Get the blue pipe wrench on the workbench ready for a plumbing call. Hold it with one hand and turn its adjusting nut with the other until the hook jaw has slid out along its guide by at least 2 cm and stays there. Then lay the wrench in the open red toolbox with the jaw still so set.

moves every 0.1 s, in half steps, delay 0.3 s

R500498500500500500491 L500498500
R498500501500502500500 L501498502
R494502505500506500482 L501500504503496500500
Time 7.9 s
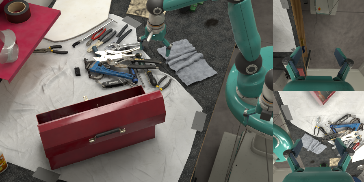C549 R516824582500600500407500536096e587754588 L603814481500600500593500465096e669764510

R487504509498514501500 L501500507507492502500
R479508513498522504487 L502502509510488502496
R475514516498528504500 L502504512513484502500
R468516522498532504487 L503508516515480503497
R464518523498536504500 L501508517518478503500
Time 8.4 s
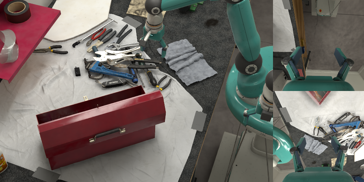C549 R513825584499600499411499546074e585754588 L603815482499600504595503470092e670764509

R464518523498538507487 L503508519521476503500
R466516521498536507500 L503506519521476503500
R466516521497536505487 L503506519520476502496
R466518521498536504500 L500504518520476502500
R466518521498536504500 L499500517520476502500
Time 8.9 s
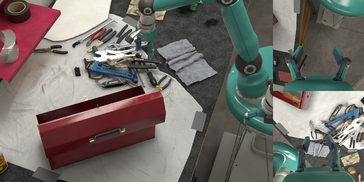C549 R504831589494600499431497573051e578757588 L604818487493598521599509492089e672764507

R466520521498536507500 L500498516518476500500
R465522524498536507500 L500500516520476499495
R465526524498536504500 L499500517521476500500
R464530523498536504500 L499500517521476500500
R464536523498536507500 L500498516520476499500
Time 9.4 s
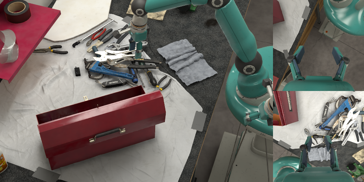C549 R494837595489599499461496592042e570761589 L604819491486592536598508517081e675764504

R464540523498536507500 L499494514520476499496
R464546523498536504500 L498492513521476497500
R464550523498536504500 L496494514520478496500
R463554524498536507500 L495494512520478496500
R464558526498538507500 L498492513520478496497
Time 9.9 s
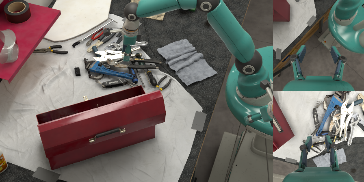C549 R484848602485599502495497600042e560768591 L604818496477584550591501541076e679763503

R467558523498534504500 L499492511519480497500
R469554519498528504500 L498494510514484498500
R476542515498522504500 L498496507512488498500
R485528510500514503500 L498496504507492499500
R494512505501508502500
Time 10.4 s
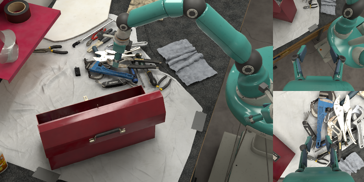C549 R474864608482598505528500596042e550778593 L602817499469575558582490557073e681763502

R498502501
hold
hold
hold
hold
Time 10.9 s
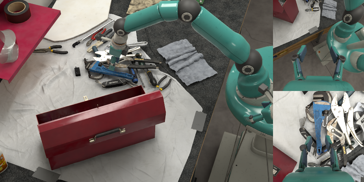C549 R472868609481598507535500594042e547781594 L602817499467573560580487559073e682763502

hold
R501496502 L501496502
hold
R500496500
hold
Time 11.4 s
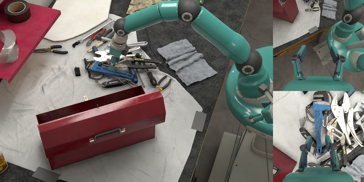C549 R472868609481598507535500594042e548781594 L602817499467573560580487559073e682763502

hold
R498508501
R497520503498500501497
R493538504
R491552505
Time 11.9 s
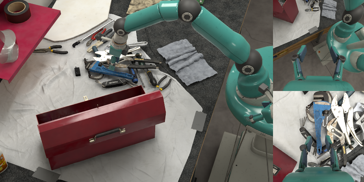C549 R472869609481598507535500594042e547781594 L602817499467573560580488559073e682763502

R491550505
R493542504
R494532502
R494522502
R498512501
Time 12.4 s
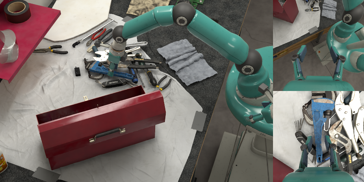C549 R470881610481598506535501594039e542788595 L602817499467573560580488559073e682763502

hold
hold
hold
R500496500500500500461
hold
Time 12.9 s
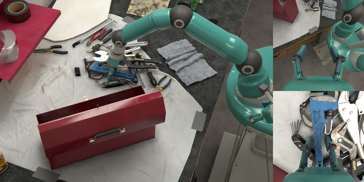C549 R469885610481598506535501594039e541790595 L602817499467573560580488559073e682763502

hold
hold
hold
hold
hold
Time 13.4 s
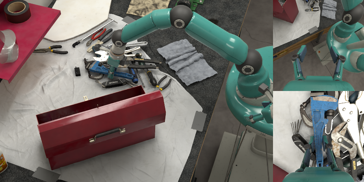C549 R469885610481598506535501594023e541790595 L602817499467573560580488559073e682763502

hold
R498490501501500504500 L501496502504498499500
R497480503503500510500 L500496503506494498497
R494462505507500518500 L498494504510488497500
R490444506511500525500 L497490505516484497495
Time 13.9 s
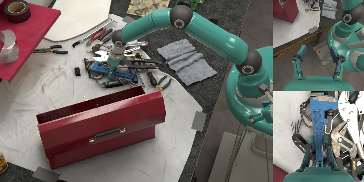C549 R469885610480598507535501594023e541790595 L602817499467573560579486559073e682763502

R484436506511500528500 L498490507520480496500
R483432504509498529500 L497488508523478493500
R487422503507490520500 L494486508526476494500
R500412497505484512500 L494488505526476494495
R524412479502480509500 L495486504525476492500
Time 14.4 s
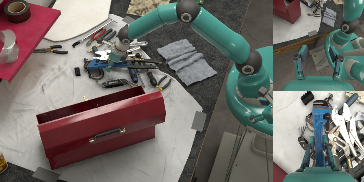C549 R466872612459590514535501594023e549779594 L601815501460564565568473568068e684763501

R550420457501474504500 L495486504526476491500
R565432444503472503500 L496486501528478492500
R570440437503470503500 L494488500528478492496
R575446434501470504500 L494486500528478492500
R578448434501470504500 L494486502526478491497
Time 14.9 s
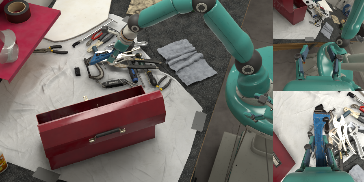C549 R472853605453588507516501599023e560768592 L599812502450552569550452572063e686763500

R581450431501470502500 L494486500526480491500
R579452430501468502500 L495486497528480492500
R579454430500468503500 L493488495529480491500
R581454431500468503500 L495488497528480489496
R581452431500468503500 L495488497528480489500
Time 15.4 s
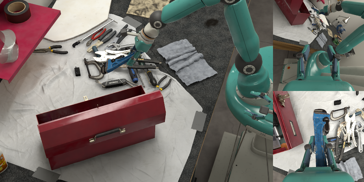C549 R495839584452588492484500599023e587754588 L597809502439537570529428563056e689763499

R579452430500468503500 L495488494529482491497
R579454430501470504500 L494490492529482491500
R579454430498470504500 L494490492529482491500
R579452430498468504500 L495490494529482491500
R579452430498468504500 L495490494529484488496
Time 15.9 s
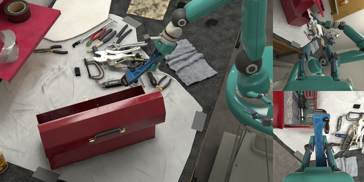C549 R517828565456587479455498589023e609751592 L595806500429524566511411544049e690763498

R579454430498468501500 L494492492529484488500
R579452430498468501500 L494494490529484491500
R579452430498468504500 L494494490531484490500
R579452430498468504500 L495494491531484490495
R580450427495466504500 L497496490531484490500
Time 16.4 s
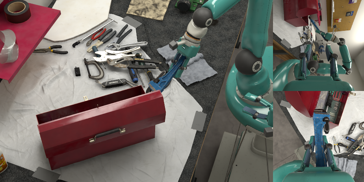C549 R539817546463587467431498572023e615757611 L593805497421514559496402518045e692763498

R581454428497468503500 L497498487531486490497
R579454430497468503500 L497498487531486490500
R575454434497470503500 L495498488532486491496
R566458441497474503500 L497500487532486491500
R553466452498480501500 L497502487531486490496
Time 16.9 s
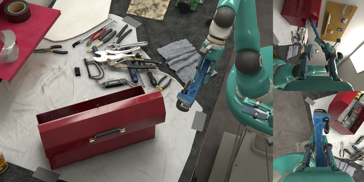C549 R561806527473587458412496548023e594764621 L591805494414506550486402487038e693763498

R537476469498486501500 L489502491528488492500
R521482482496492501500 L477500498523488493500
R509488492496496501500 L462500511516492494500
L452498520509496498500
L457498518504498499500
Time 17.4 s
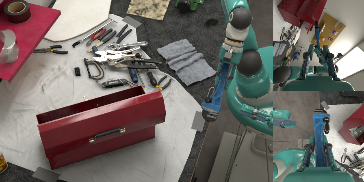C549 R573799516481587454406496532023e585762613 L588805491408500540482411458030e692763498

L471498512
R501492502497500503500 L488496508
hold
hold
R501494502496500501500 L501498502
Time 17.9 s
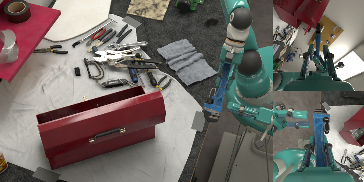C549 R574799516481587454405496532023e585762613 L579806495407500538481413454030e685764499

hold
R501494502497500503500
hold
hold
R500492503 L494498505
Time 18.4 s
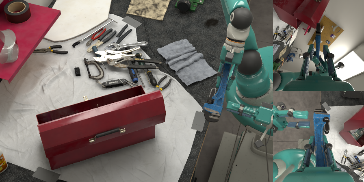C549 R574799516481586453405496532023e585762613 L579806495407500538481413454030e685764499

L482498510501500502496
L467500517501498502500
L456500522503498500500
L456498522503498500500
L460498518
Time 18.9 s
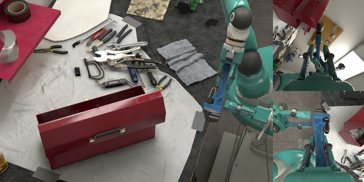C549 R574799516481586454405496532023e585762613 L575806497407499537482414453026e682764499

L475502516
L483506514
L475504516
L459502519
L453500522
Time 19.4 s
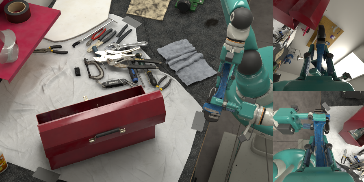C549 R574799516481587454405496532023e585762613 L565807501407499537482414452026e675766501

L456498519
L472490508
L493482495
L520484486
L541492483
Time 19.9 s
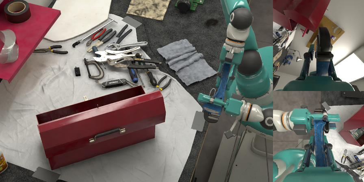C549 R574799516481587454405496532023e585762613 L554806505407499537482414452026e667769503

L550494481
L548498483
R501496504498502501500 L532506494
L509512508
L482510516
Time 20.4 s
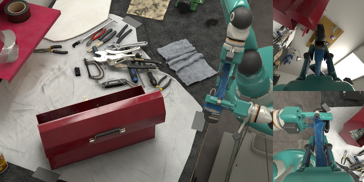C549 R574799515480586453405496531023e585762614 L564805501407499536482414452026e674766501

R500492500 L460502521
L451500523
L454498520
L471490509
L493482495
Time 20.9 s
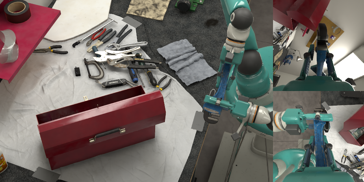C549 R574799516480587454406496533023e585762613 L558807504407499536482414452026e669768502

L520484486
L541492483
L550494481
R503496503498500501500 L548498483
L532506494
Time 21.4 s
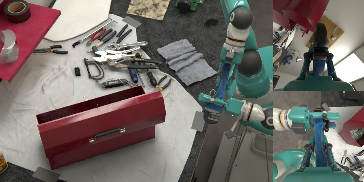C549 R574799515480586452405496532023e585762614 L558805503407499536482414452026e670767502

L509512508
L480510517
R498492501 L460504521
L453500522
L454498520
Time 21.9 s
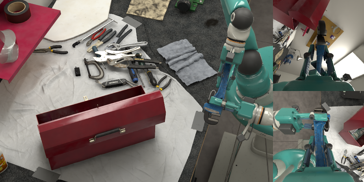C549 R574799516480586454405496532023e585762613 L564807502407499536483414452026e675766501

L471490509
L492482497
L520484486
L541492483
L550494481
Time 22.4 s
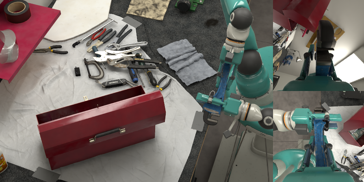C549 R573799515480586453405496532023e585762613 L554805505407499537482414452026e667768503

L548496483
L532506494
L509512508
L482510516
L460504521
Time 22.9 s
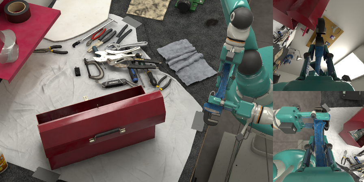C549 R574799516480586453405496531023e585763614 L565806501407499536482414452026e675766501

L451502523
L454498520
L471490509
L493482495
L520484486
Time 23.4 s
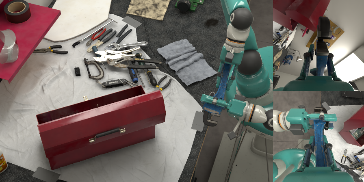C549 R574799516481587454405496532023e585762613 L557807505407499536482414452026e669768502

L540492482
L550494481
L548496483
L532504494
L511512507
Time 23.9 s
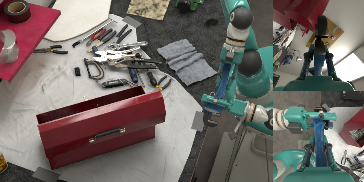C549 R574799515480586452405496531023e585763614 L561805502407499536482414452026e672767501

L482512516
L460504521
L451500523
L454498520
L471490509
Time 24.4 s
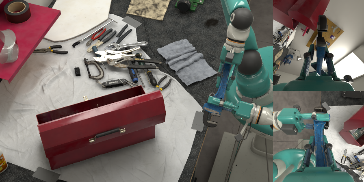C549 R574799516481587454405496532023e585762613 L561807503407499536482414452026e671767501

L492482497
L520482486
L541492483
L550496481
L548498483
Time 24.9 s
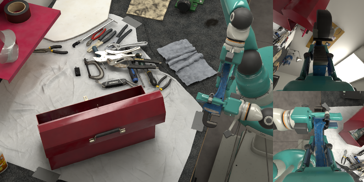C549 R574799515480586452405496531023e585762614 L556805504407499537482414452026e668768502

L532506494
L509512508
L482510516
L460504521
L451500523
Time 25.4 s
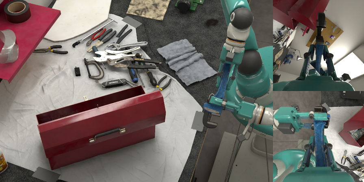C549 R574799516480586453405496532023e585762613 L565807501407499536482414452026e675766501

L454498520
L471490509
L493482495
L520484486
L540492482
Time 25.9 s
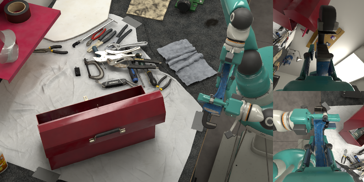C549 R574799516481586453405496532023e585762613 L554806505407499537482414452026e667769503

L550494481
L548496483
L530500492
L511504501
hold
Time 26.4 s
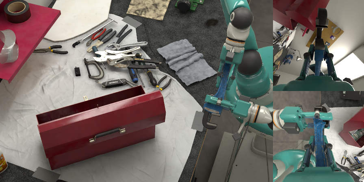C549 R574799515480586452405496531023e585763614 L564805501407499536482414452026e674766501

hold
L501498502
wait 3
L512498498
R500492503 L523498493
R491492505 L544496484
